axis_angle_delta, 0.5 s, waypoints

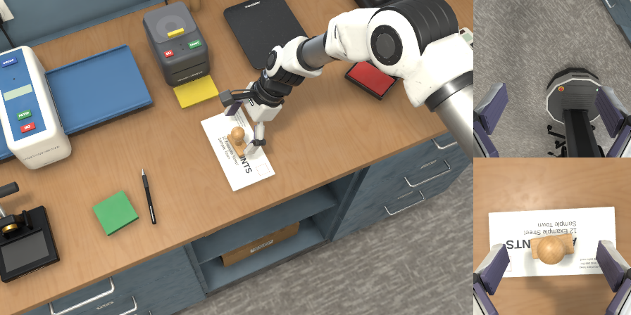R 619 -486 64, 35 35 -87, 70 -71 0, 96. L 680 247 138, 0 0 -100, 0 -100 0, 96. Camera 405 4 1033, 18 -40 -90, -93 -36 -3

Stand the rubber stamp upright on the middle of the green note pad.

right position: 0.7 0.7 -0.8; rotation: -0.01 -0.02 -1.00 14.1
left position: 0.0 0.0 0.0; rotation: -0.74 -0.67 -0.02 0.1
